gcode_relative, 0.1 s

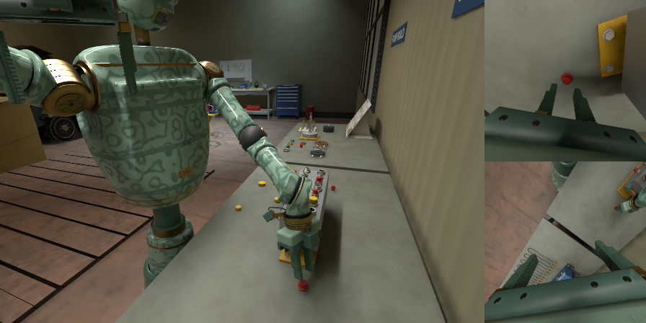R 382 -333 1383, 0 0 -100, 42 91 0, 110. L 546 9 922, 20 -8 -98, 26 97 -2, 32. Base. Camera 732 -460 1395, -58 74 -34, 80 60 -4

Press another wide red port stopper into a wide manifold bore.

T2 G91 G1 X0.1 Y0.4 Z-4.2
